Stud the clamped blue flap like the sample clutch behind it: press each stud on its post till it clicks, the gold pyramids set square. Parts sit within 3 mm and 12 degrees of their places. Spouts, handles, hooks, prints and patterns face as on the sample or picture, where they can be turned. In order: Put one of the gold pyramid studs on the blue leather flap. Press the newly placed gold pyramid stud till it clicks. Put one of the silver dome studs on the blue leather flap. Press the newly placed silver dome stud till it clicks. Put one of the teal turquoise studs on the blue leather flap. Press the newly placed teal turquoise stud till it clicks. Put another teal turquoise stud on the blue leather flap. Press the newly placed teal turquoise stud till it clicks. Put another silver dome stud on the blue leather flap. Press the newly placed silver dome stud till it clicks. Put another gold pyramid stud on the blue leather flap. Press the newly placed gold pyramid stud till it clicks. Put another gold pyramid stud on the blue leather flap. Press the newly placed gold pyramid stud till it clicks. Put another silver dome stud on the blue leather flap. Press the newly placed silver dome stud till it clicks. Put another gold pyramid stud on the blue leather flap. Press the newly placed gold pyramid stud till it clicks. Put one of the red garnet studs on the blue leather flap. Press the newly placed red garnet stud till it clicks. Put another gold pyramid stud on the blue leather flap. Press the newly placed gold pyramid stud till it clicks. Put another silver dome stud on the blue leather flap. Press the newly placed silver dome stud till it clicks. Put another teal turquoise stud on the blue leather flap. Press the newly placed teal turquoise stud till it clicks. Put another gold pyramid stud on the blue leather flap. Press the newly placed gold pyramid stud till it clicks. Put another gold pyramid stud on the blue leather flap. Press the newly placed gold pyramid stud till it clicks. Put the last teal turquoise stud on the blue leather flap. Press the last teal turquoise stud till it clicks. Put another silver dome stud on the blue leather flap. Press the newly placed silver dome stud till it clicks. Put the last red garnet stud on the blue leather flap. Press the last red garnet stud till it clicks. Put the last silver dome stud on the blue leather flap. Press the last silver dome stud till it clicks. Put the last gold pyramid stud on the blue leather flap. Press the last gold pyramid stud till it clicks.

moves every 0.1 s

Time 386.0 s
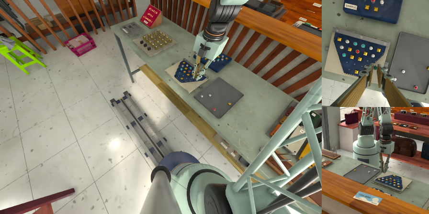C563 R555631376501600498571498430014e554455301

R488509526502511501500
R491510519502509501500
R495511510502505501500
R499511503
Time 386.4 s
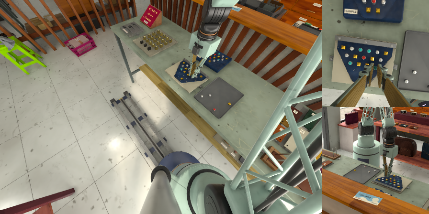C563 R552635383500600499563499423014e552459308

R501506500
hold
R500500499
hold
hold
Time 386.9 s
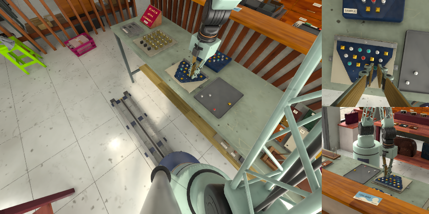C563 R552636383500600500563500423014e552459309

R499503500
R499506500
R500507500
R500505500
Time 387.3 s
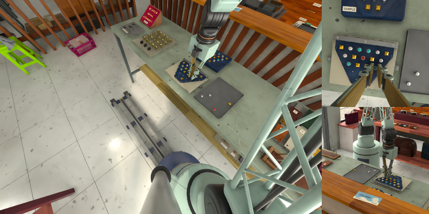C563 R552638383500600500563500423014e552460310

R500505500
R500505500
hold
R500503500
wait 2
R500503500500500500510
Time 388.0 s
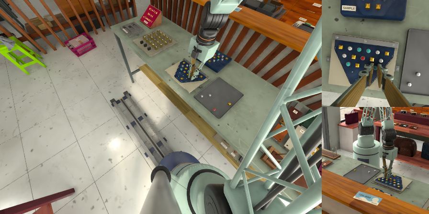C563 R552639383500600500563500423014e552461311

R500503500500500500507
hold
R500502500
R500497500
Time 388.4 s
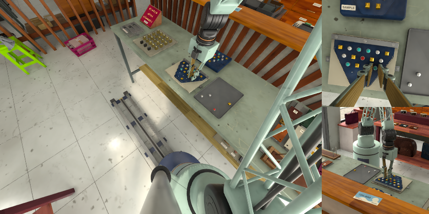C563 R552640383500600500563500423021e552461312

R500491500
R500489500
R500493500
hold
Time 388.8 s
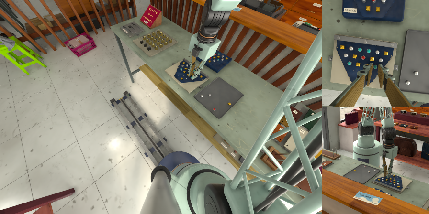C563 R552636383500600500563500423021e552460309

hold
R500500501500500500479
hold
R500500500
hold
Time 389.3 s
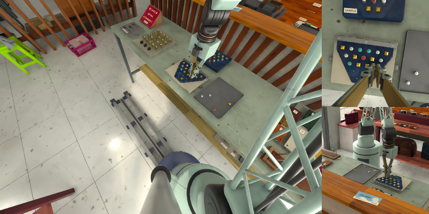C563 R552636383500600500563500423006e552460309

hold
hold
hold
R500504500
R500508500
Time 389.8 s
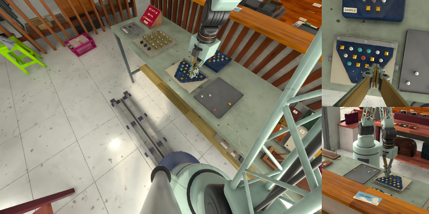C563 R552637383500600500563500423000e552460310

R500510500
R500512500
R500516500
R500520500
hold
R500521500
hold
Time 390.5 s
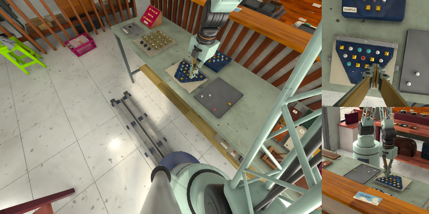C563 R552638383500600501563500423000e552461311

hold
R500505500
R501491498499500500516
R503483490
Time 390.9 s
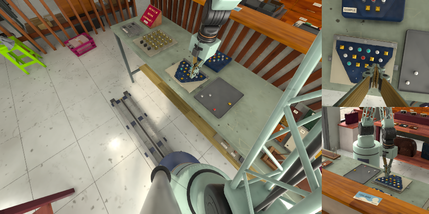C563 R552635382500600500563500423000e552460309

R506482481
R510487470
R514491461
R516495455
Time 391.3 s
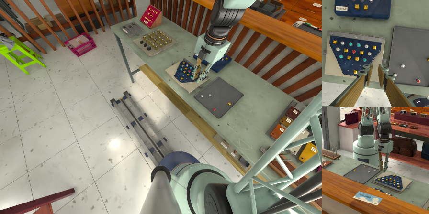C563 R557630368500600501563501423022e555453298

R516500454
R515504458
R513507463
R510510471
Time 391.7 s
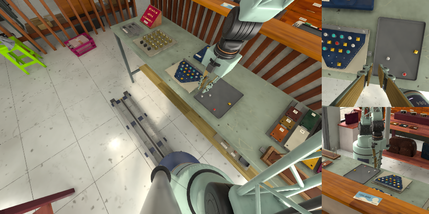C563 R564633350499600501563501423022e558448288

R507512479
R504512490
R501509498
R500505500
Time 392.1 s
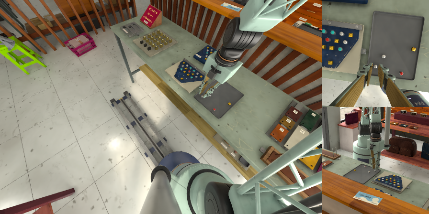C563 R565637346500600500563500423022e560449289

hold
hold
hold
R500506500
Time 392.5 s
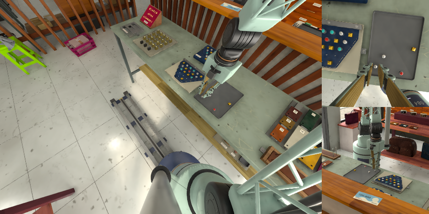C563 R565637347500600500563500423022e559449290

R500512499
R499512499
R499508500
R500505500
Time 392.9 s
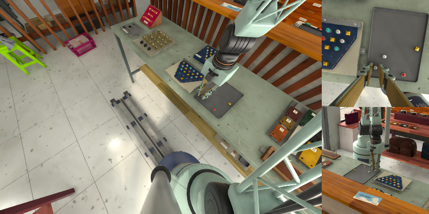C563 R565642346500600500563500423022e560451294

R501503500
R500501500
hold
R500500500500500500478
R500500500
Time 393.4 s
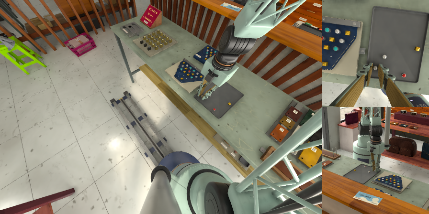C563 R565642346500600500563500423022e560452295

hold
hold
hold
hold
R500491500
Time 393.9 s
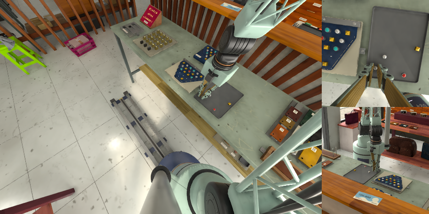C563 R565642346500600500563500423014e560452295

R499481501
R495476507
R490479516
R483483527
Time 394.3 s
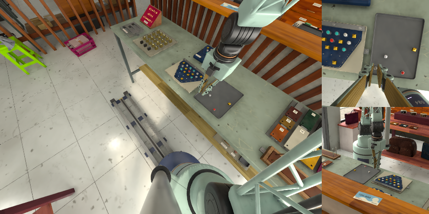C563 R563633350500600500563500423014e558448288

R478487534
R475494539
R474498541
R474501542
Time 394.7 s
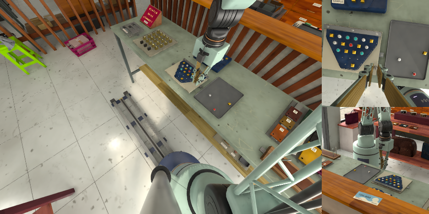C563 R552629365501600498563498423014e552451295

R473501541
R473501540
R474503540
R476505538
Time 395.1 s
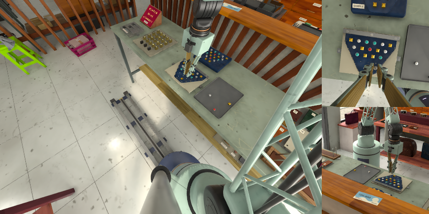C563 R541630383501600498563498423014e546458306

R480507533
R485509525
R489511517
R494511508
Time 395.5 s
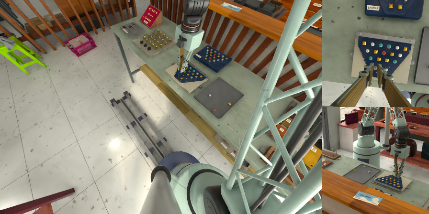C563 R533633394501600499563498423014e542464314

R498510502
R501506500
hold
hold
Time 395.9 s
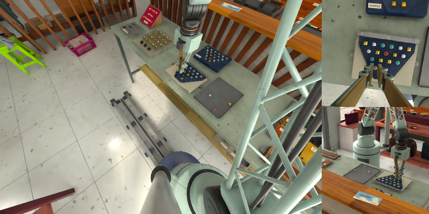C563 R533636395500600500563500423014e542465316

hold
R499503500
R499505499
R500506500
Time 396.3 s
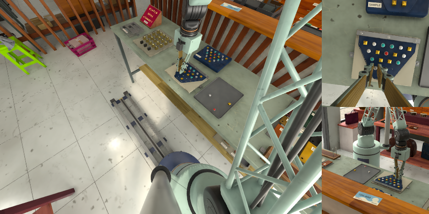C563 R533637395500600500563500423014e541465316

R500505500
R500506500
R500505500
R500503500
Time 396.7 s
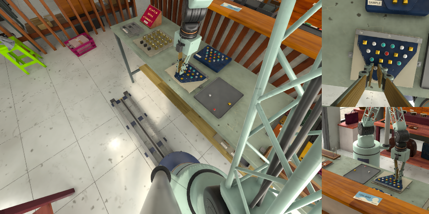C563 R533639395500600500563500423014e541466318

hold
hold
R500503500500500500510
R500503500500500500506
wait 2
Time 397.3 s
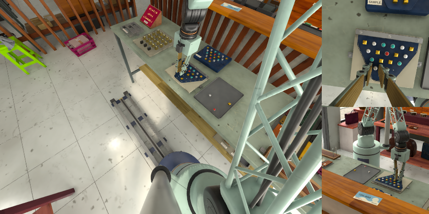C563 R533640395500600500563500423021e541466318

R500497500
R500491500
R500489500
R500493500
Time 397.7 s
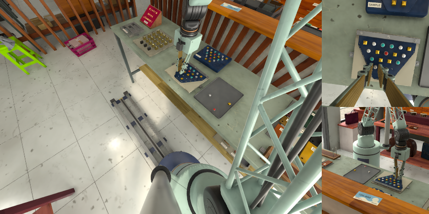C563 R533637395500600500563500423021e542465316

hold
hold
R500500500500500500480
hold
hold
